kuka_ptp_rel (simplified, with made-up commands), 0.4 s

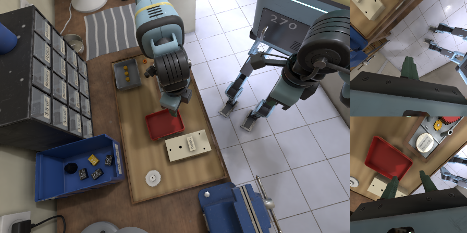R joints 126 33 -100 89 -81 85 -49, 554 -176 985, 2 0 -100, -97 -23 -2, 57. L joints 130 23 -84 105 106 -98 -3, 426 55 1085, 0 0 -100, -100 -4 0, 0. Torso joints 424. Base. Camera 720 6 1532, -22 -28 -93, -61 79 -9

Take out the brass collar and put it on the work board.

R: PTP_REL {A1 3.07, A2 16.13, A3 -2.41, A4 15.03, A5 -1.43, A6 0.04, A7 24.19}
L: PTP_REL {A1 -0.02, A2 0.06, A3 0.00, A4 0.01, A5 -0.01, A6 0.01, A7 -0.05}
L: GRIP(0.2)
